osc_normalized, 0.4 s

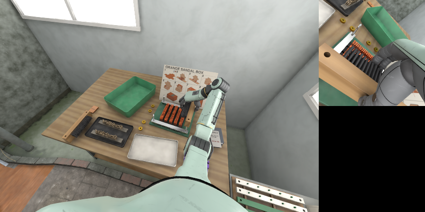R 697 127 161, 11 1 -99, -10 99 0, 65, tips 19 14 149, 31 98 150, 8 99 150, -14 51 68. Base. Head 28 48. Camera 100 37 813, 59 31 -74, 47 -88 0

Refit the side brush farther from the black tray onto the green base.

[0.002, 0.003, -0.025, 0.000, 0.000, 0.000, 0.12, 0.000, 0.000, 0.000, 0.000, 0.000, 0.000, 0.000, 0.000, 0.000, 0.000, 0.000, 0.000, 0.000, 0.000, 0.000, 0.000, 0.000]
